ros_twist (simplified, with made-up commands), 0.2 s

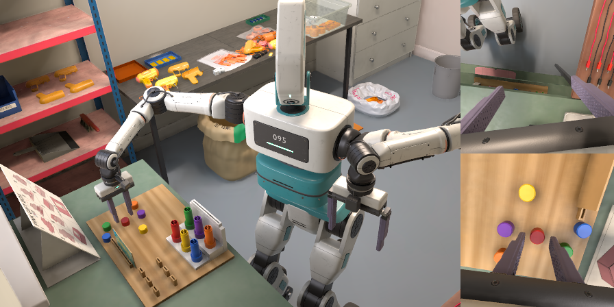R 456 -498 55, 0 0 -100, 97 -24 0, 47. L 289 333 284, 0 0 -100, 0 100 0, 128. Base. Camera 1161 690 1259, -60 -53 -60, -61 79 -9

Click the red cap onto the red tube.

right_twist: {linear: {x: 0.000, y: 0.006, z: -0.071}, angular: {x: 0.00, y: 0.00, z: 0.00}}
right_gripper: {position: 0.047}
left_twist: {linear: {x: 0.000, y: 0.000, z: 0.000}, angular: {x: 0.00, y: 0.00, z: 0.00}}
left_gripper: {position: 0.128}
cmd_vel: {linear: {x: 0.000, y: 0.000}, angular: {z: 0.00}}
